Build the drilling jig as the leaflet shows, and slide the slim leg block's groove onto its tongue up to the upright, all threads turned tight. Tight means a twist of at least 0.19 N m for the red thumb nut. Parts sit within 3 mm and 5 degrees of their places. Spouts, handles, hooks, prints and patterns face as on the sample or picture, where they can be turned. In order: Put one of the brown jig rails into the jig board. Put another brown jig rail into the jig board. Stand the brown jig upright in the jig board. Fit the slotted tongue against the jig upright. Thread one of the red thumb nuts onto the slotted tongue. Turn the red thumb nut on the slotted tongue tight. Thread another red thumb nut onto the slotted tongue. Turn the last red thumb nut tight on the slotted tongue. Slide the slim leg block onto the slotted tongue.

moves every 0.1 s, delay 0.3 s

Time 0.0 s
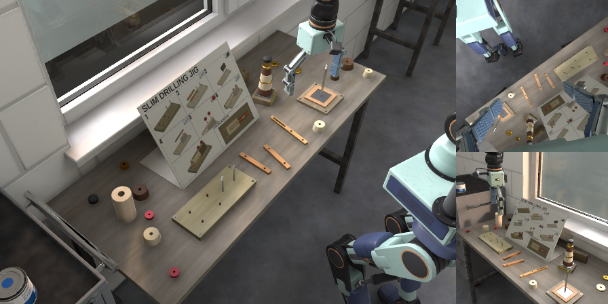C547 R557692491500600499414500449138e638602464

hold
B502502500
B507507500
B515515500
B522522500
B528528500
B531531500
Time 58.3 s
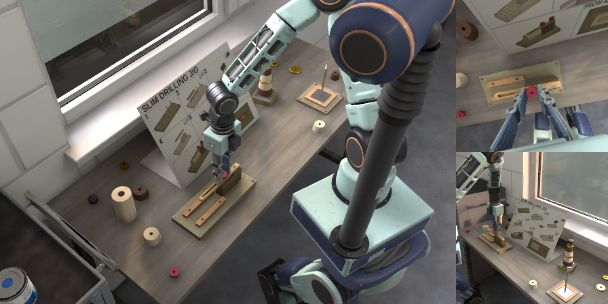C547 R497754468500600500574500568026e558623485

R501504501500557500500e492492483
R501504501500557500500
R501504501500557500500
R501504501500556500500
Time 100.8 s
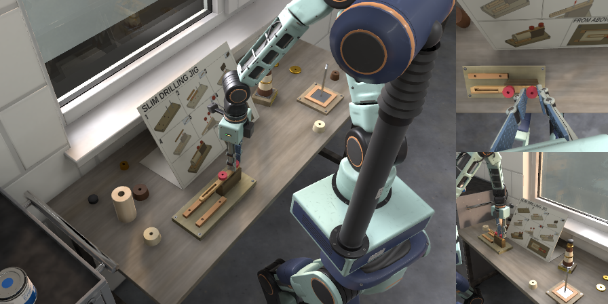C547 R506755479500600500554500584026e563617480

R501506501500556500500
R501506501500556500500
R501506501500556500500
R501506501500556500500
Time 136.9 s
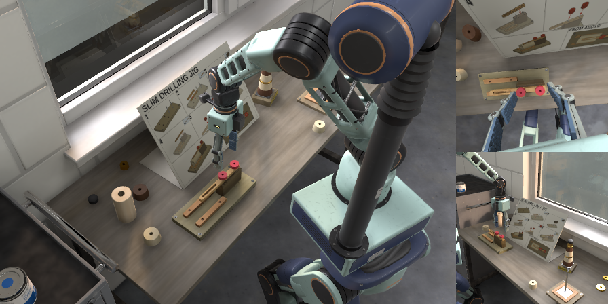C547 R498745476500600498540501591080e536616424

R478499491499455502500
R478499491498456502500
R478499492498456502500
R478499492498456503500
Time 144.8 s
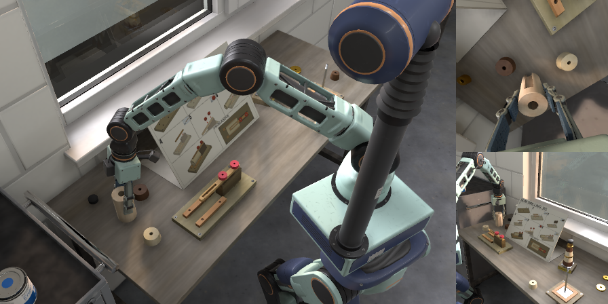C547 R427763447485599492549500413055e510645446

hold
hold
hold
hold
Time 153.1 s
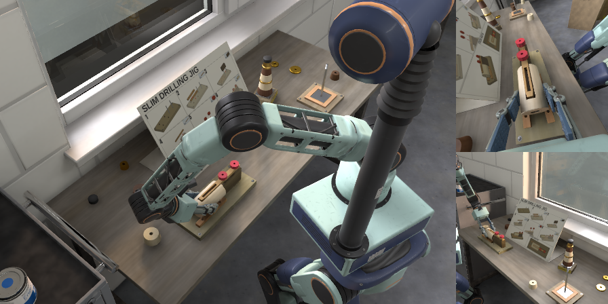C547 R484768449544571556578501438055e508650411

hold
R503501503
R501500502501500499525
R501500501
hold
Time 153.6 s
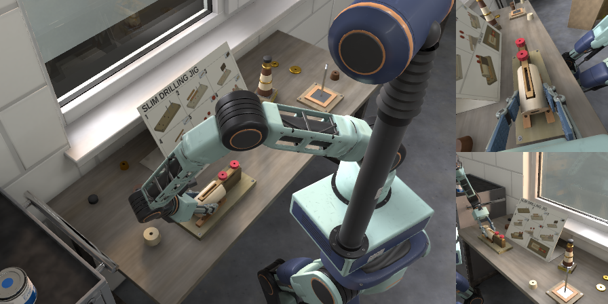C547 R484768450544571555578501438055e508650411

hold
hold
hold
R499499500
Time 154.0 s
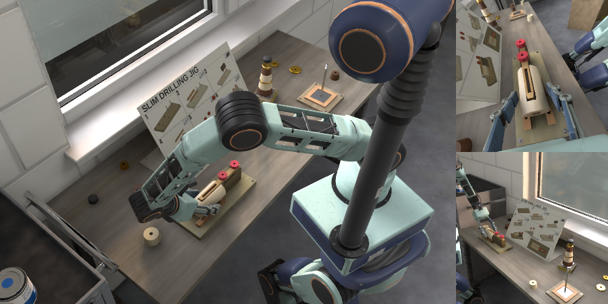C547 R484768450544570556578500438078e508651411

R498493498
R496485496
R494474492
R492465489
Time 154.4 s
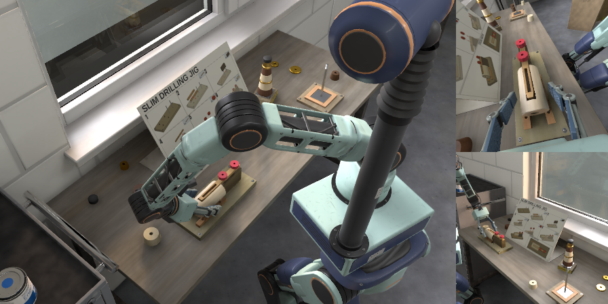C547 R484767450544570556578500438080e508650411

R491461488
R492464489
R494473492
R495481495
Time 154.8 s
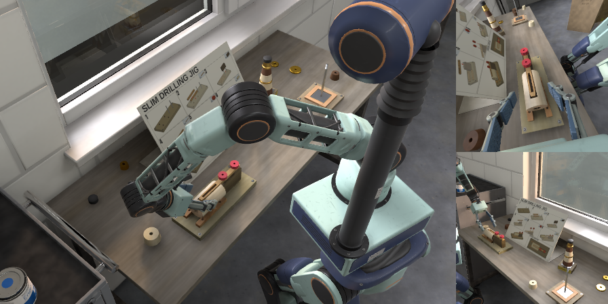C547 R481756446544570556578501438080e511645411

R498491498
hold
hold
hold
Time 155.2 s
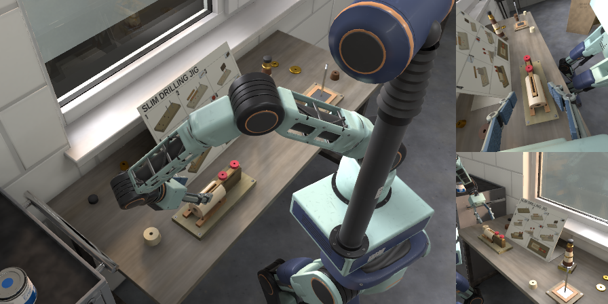C547 R478745443544570556578500438080e515640411

hold
hold
hold
hold
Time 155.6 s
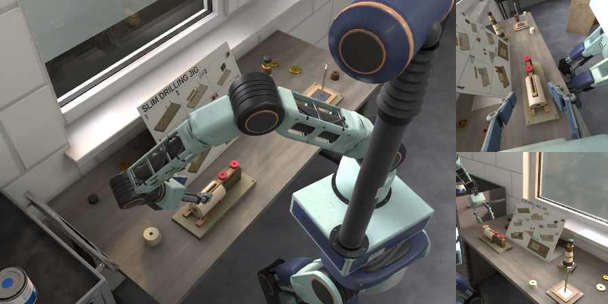C547 R478745443544570556578500438080e515639411

hold
hold
hold
hold
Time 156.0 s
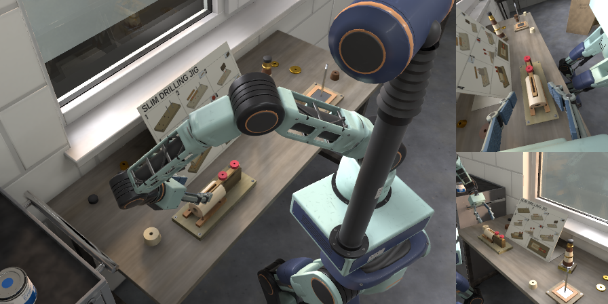C547 R478745443544570556578500438080e515639411

done
